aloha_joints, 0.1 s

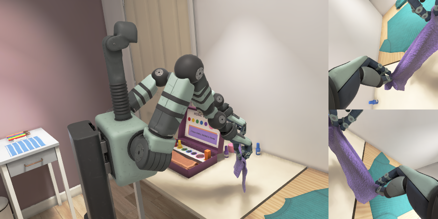R joints 155 7 26 129 40 2 31, 462 -189 239, 0 0 -100, 91 -41 0, 2, tips 10 28 105, 21 41 105, 6 44 106, -9 36 47. L joints 124 8 52 84 29 -13 -46, 570 -36 240, 0 0 -100, -72 70 0, 0, tips 15 -29 105, 22 -42 106, 5 -39 105, -9 -36 47. Torso joints 755. Base. Camera -212 -987 798, 39 87 -30, 89 -44 -11
[2.157, 0.144, 0.914, 1.471, 0.501, -0.230, -0.798, 0.00, 0.015, -0.029, 0.105, 0.022, -0.042, 0.106, 0.005, -0.039, 0.105, -0.009, -0.036, 0.047, 2.710, 0.121, 0.447, 2.258, 0.694, 0.039, 0.538, 0.02, 0.010, 0.028, 0.105, 0.021, 0.041, 0.105, 0.006, 0.044, 0.106, -0.009, 0.036, 0.047, 0.755, 0.000, 0.000, 0.000]

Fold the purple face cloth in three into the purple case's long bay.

[2.153, 0.138, 0.914, 1.463, 0.488, -0.243, -0.819, 0.00, 0.017, -0.064, 0.086, 0.014, -0.024, 0.096, 0.004, -0.026, 0.096, -0.009, -0.036, 0.047, 2.724, 0.117, 0.450, 2.286, 0.711, 0.030, 0.584, 0.00, 0.017, 0.063, 0.087, 0.015, 0.024, 0.097, 0.003, 0.027, 0.095, -0.009, 0.036, 0.047, 0.755, 0.000, 0.000, 0.000]
